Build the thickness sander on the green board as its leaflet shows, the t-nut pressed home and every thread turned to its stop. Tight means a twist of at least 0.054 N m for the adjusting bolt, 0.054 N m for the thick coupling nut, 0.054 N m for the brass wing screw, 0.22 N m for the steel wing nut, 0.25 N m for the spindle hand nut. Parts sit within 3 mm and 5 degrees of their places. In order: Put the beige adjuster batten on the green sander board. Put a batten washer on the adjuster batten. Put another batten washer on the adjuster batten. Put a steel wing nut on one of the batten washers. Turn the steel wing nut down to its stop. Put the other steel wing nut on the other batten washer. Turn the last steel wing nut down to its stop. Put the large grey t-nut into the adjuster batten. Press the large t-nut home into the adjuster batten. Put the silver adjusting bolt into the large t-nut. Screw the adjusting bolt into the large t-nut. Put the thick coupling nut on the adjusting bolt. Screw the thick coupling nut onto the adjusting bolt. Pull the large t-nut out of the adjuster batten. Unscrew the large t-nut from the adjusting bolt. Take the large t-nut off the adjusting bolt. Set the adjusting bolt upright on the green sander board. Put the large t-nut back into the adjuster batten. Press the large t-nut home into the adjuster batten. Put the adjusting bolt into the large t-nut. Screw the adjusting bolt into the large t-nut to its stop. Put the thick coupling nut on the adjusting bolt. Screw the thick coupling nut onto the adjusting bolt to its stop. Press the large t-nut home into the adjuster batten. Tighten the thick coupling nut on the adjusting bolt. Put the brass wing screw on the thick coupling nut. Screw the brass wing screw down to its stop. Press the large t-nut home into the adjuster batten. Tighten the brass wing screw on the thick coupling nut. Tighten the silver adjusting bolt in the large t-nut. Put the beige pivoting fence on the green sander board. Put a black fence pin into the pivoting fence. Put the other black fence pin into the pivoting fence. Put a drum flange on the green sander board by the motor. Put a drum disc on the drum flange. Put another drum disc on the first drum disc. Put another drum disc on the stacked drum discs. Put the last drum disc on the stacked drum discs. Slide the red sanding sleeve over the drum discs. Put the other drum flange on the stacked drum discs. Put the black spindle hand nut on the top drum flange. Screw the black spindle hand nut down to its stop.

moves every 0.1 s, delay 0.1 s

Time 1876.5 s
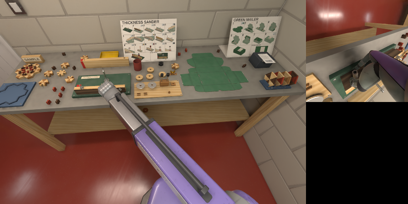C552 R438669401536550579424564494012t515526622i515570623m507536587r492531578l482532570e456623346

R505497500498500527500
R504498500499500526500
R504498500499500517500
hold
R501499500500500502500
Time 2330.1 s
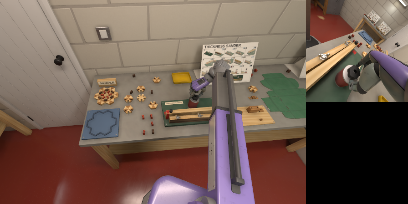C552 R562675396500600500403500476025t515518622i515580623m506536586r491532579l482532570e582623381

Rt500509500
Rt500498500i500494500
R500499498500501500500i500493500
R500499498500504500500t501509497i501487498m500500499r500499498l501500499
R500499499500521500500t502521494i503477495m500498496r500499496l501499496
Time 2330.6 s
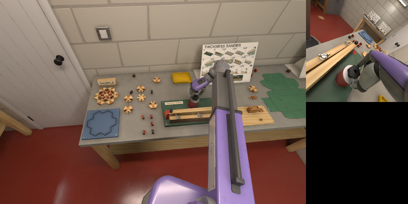C552 R562675395500600500403500477016t515523622i515572623m506536586r491532579l482532570e582623381

R501499499501541500500t503529490i504470492
R501499499501553500500i504471492m500498496r500499496l502499496
R501499499501555500500m500498496r500499496l502500496
R500499499501556500500m500499496r500499496l502500496
R500499499501556500500m500499496r500499496l501499496
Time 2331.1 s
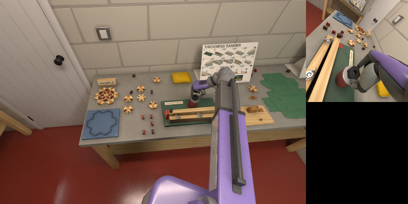C552 R562675396500600499409501541013t514523622i515568623m506534581r492530574l483531565e582623364

R499499499501557500500i505474492m500499496r500499496l500499496
R499499499501557500500t506529489m500499496r500499496l500499496
R498499499501556499500i504474492m500499496r500499496
R498499499501556499500t511529489m500499496r500499496l500501498
R497499500502557499500m500499496r500500496
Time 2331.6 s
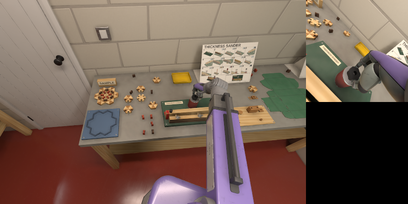C552 R563675395500600498482502598011t509523622i519567623m507532575r492529568l484530558e566623345

R497499500501556499500t513530489
R497498501501556499500t514530489m500501497r500500497
R497498502501555498500t509529490i502474492r500500497
R497498502501551498500
R497498503500542499500
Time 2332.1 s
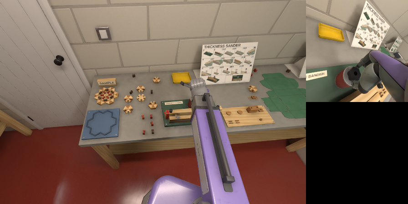C552 R563675395499600500571501570012t508523621i517567623m507532570r492528565l483531557e546623348

R497498503500525499500
hold
hold
Rt515527491i503472491
hold
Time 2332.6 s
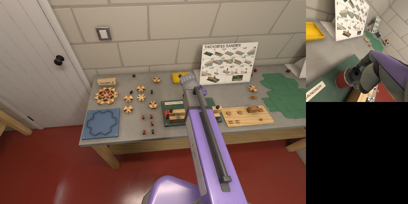C552 R563675395500600500593499538011t504524621i517568623m507533570r492528564l483531556e539624356

R498498502500509500500
R498498502500523500500
R498498503500527500500
R498498503500516500500
hold
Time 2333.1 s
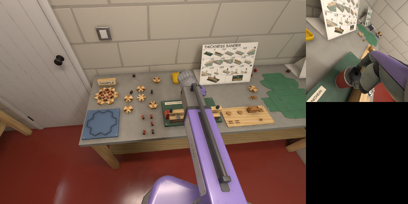C552 R563675395500600500599499515011t505524621i515568623m507533570r492528564l483531556e537624362

hold
R498498503500516500500
R498498503500529500500
R498498504500524500500
Rt512527491i504472492
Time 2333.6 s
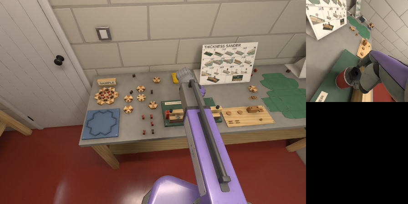C552 R563675395501600501600500491011t505525621i515569623m507533570r492528564l483531556e536624368

hold
hold
R499498503500516501500
R500498503500529501500
R500498504499524500500
